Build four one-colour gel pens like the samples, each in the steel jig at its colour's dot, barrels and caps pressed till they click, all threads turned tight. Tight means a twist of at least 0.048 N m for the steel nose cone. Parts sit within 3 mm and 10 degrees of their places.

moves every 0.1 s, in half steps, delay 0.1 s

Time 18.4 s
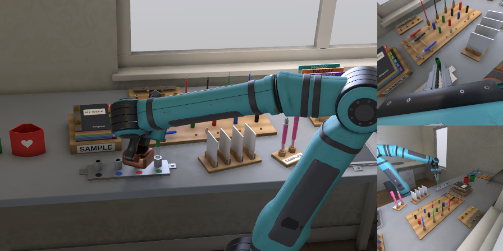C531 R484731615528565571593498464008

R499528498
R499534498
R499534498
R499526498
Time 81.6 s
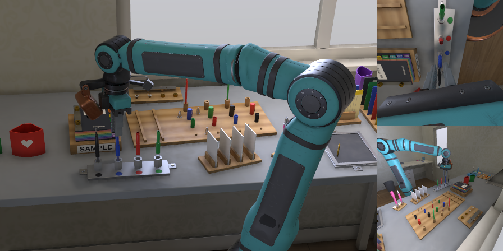C531 R457728612499600499540500408021

hold
hold
hold
R503474499
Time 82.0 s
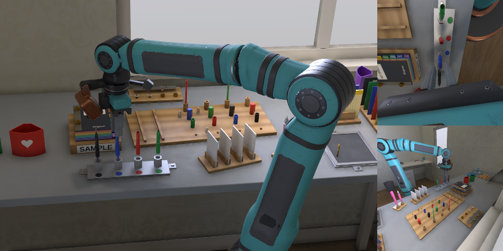C531 R457728612499600499540500408021

R506450507500500500503
R524434535
R542436569
R559446595501498498500
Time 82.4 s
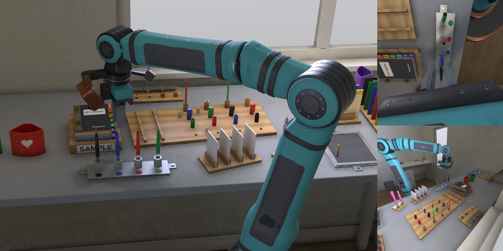C531 R459720615499600499540500408024

R566456609
R570466614
R571472615503498499500
R573478616503496499500
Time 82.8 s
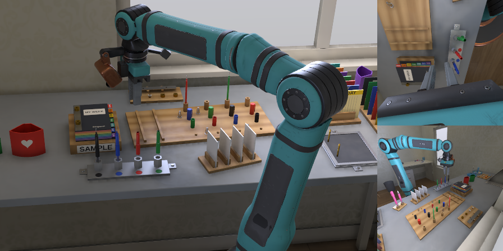C531 R469713633499600499541500409024

R572482618
R573488619
R572490620501498498500
R574494621501498498500
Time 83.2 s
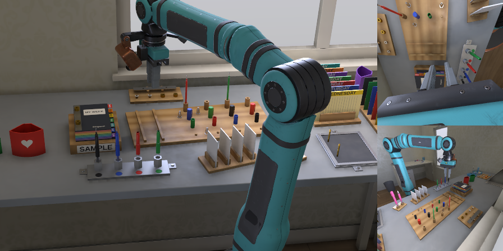C531 R481711653499600499542500409024

R574496621501496498500
R574500619
R573506620503496499500
R572514617
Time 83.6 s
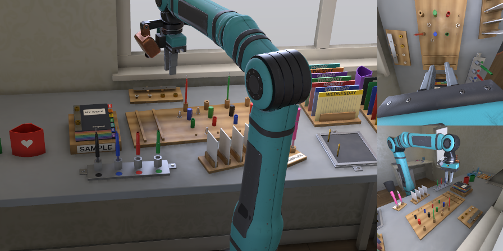C531 R493710673499600499544499410024

R569526610
R551542581
R533552550502498496500
R516540521
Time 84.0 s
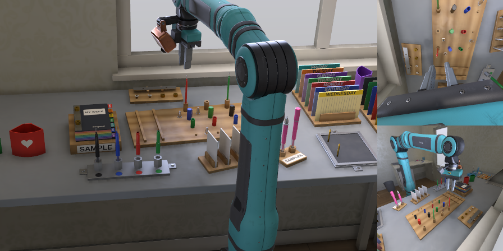C531 R503715691499600499545500411024

hold
R502506501
hold
hold
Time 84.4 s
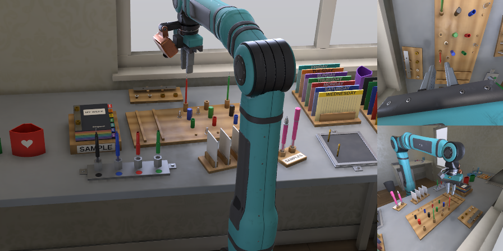C531 R505719692500600500546500411024

hold
R504520497
R504540497
R504546497
R504534497
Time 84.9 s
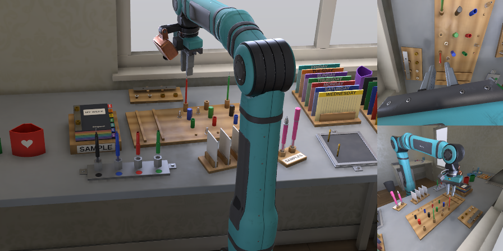C531 R505723692500600500546500411024

R504520497
R501510498
R501504498
hold
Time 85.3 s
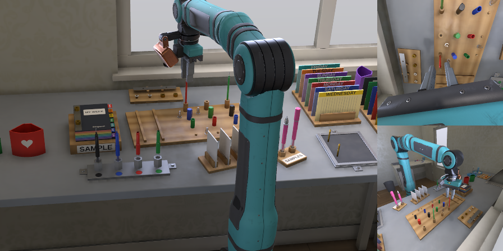C531 R505728692500600500546500411024

hold
R502498496499500502477
hold
R501498498
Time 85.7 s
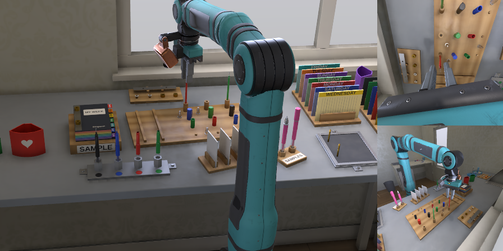C531 R505728692500600500546500411009

hold
hold
hold
R501472498
R500444496
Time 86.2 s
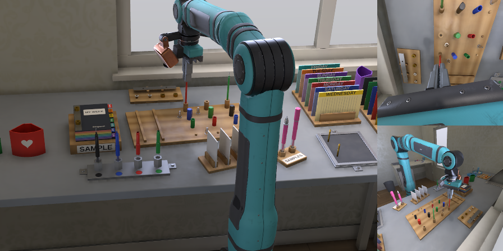C531 R505728692500600500546500411003

R494412481502502501500
R487398460
R473400430
R464412408500502500500
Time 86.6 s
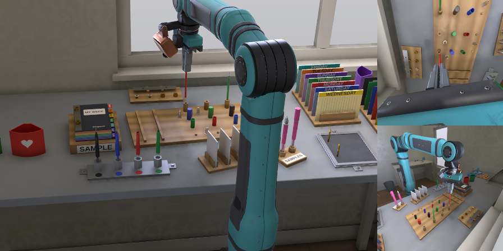C531 R504717690500600500545500411003

R454426390500502500500
R452436382
R451444378499504502500
R449448377
